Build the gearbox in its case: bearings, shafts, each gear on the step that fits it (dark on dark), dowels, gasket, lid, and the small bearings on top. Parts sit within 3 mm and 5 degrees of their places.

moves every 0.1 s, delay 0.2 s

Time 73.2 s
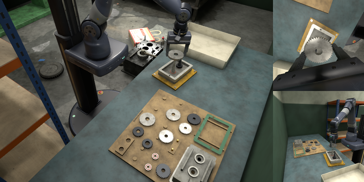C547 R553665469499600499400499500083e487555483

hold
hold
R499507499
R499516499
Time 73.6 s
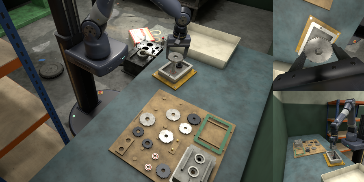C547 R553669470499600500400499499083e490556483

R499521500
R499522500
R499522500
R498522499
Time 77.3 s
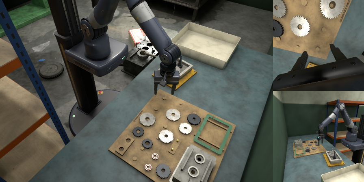C547 R533682414499600501400499502072e488564453

R480500449500501500497
R480501449
R481502450499501500497
R481503449
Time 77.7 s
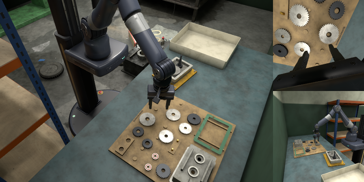C547 R525683392500600501400500503065e484570442

R481506451500501500497
R481510452
R485514461
R490518474
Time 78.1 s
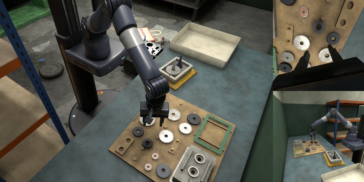C547 R516685367500600501400500504059e480583426

R495515487
R498507495
R499500500499500500497
R499499501499500500497
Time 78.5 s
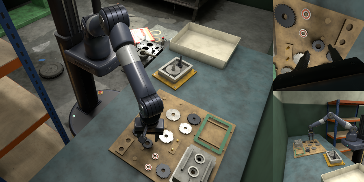C547 R513692357500600501400500504059e480590421

hold
hold
hold
R500507501
R500515501
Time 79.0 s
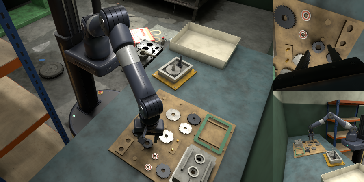C547 R512692357500600501400499504056e480590421

R500518501
R500514501
R499508501
R499502501
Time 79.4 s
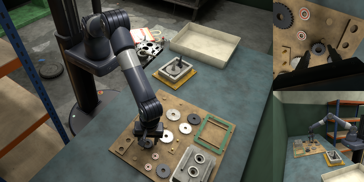C547 R513698357499600501400499504056e481593419

hold
R500499501500500500460
R500499501500500500460
R499499500500500500460
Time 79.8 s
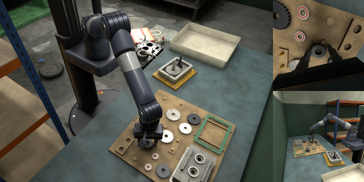C547 R513700357499600501400499504056e481594419

R499499500500500499460
R499499501500500499490
R499499501500500500490
R499499501500500500490
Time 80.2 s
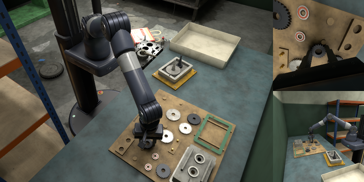C547 R513700357500600501400500504042e481594419

hold
hold
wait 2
R501488504
R503476510
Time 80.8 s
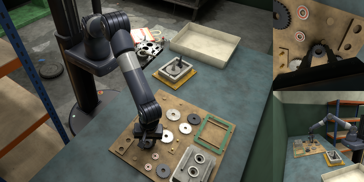C547 R512700357500600501400500504042e481594419

R509470523
R514473535
R518476543500501501500
R519479547
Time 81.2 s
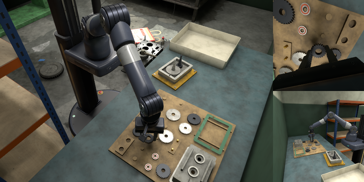C547 R514692362500600501400500504042e480587424

R520483548
R519485548
R519485548
R519485547
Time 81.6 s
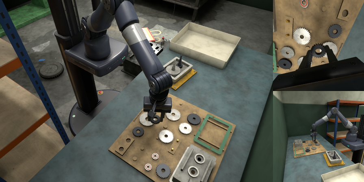C547 R522683381499600500400499505042e483574436

R519485547
R519485548500501500500
R519485548
R519486548
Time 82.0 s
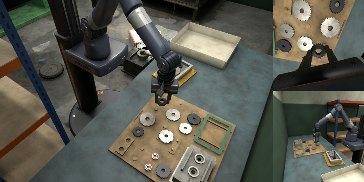C547 R531677402499600500400499505042e485566449

R519486546
R519486546
R519486547501501499500
R519485547
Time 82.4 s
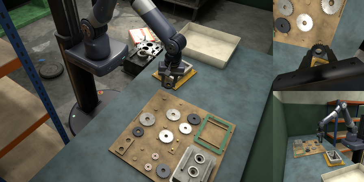C547 R539671422499600500400499506042e486560461

R518486547
R519486548
R519486547
R519486547
